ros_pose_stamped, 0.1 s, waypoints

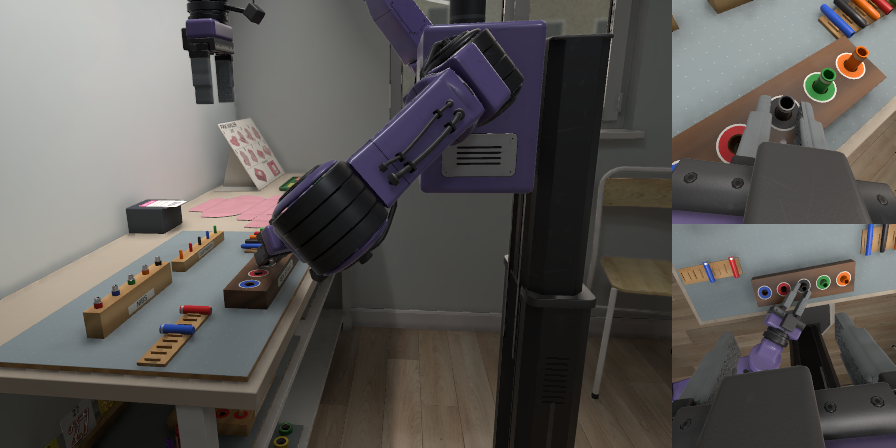R 486 51 1177, 0 0 -100, 0 -100 0, 94. L 421 15 866, 57 -59 -58, -72 -70 0, 26. Base. Camera 158 915 1183, 13 -96 -26, -99 -13 -3
right_pose: {position: {x: 0.4865, y: 0.0509, z: 1.1771}, orientation: {x: 1.000, y: 0.000, z: 0.000, w: 0.000}}
right_gripper: {position: 0.0940}
left_pose: {position: {x: 0.4206, y: 0.0150, z: 0.8657}, orientation: {x: 0.817, y: -0.346, z: 0.425, w: 0.178}}
left_gripper: {position: 0.0258}
base: {forward: 0.0000, left: 0.0000, turn_left: 0.000}

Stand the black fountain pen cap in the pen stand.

right_pose: {position: {x: 0.4864, y: 0.0508, z: 1.1771}, orientation: {x: 1.000, y: 0.000, z: 0.000, w: 0.000}}
left_pose: {position: {x: 0.4166, y: 0.0182, z: 0.8736}, orientation: {x: 0.819, y: -0.345, z: 0.423, w: 0.178}}
